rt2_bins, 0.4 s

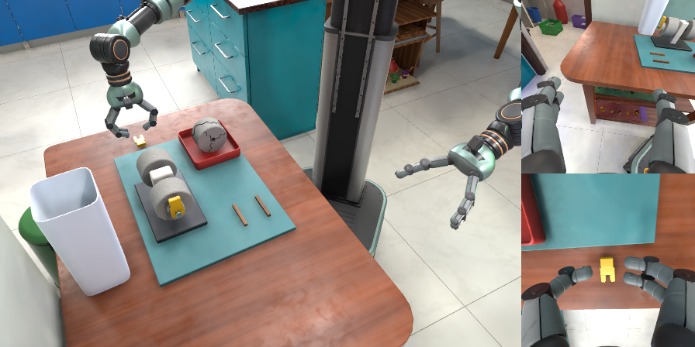R 417 -484 51, 10 13 -99, 75 -66 0, 39, tips 0 -29 130, 12 28 131, -12 27 131. L 447 274 119, 70 -56 -44, -61 -79 4, 126, tips 0 75 145, 12 -74 147, -12 -74 147. Base. Camera 1097 188 731, -66 -29 -69, -38 92 -3

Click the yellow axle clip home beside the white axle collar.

0 123 122 120 108 147 127 176 128 128 128 128 128 128 128 128 128 128 128 128 128 128 128 0 128 128 128 128 128 128 128 128 128 128 128 128
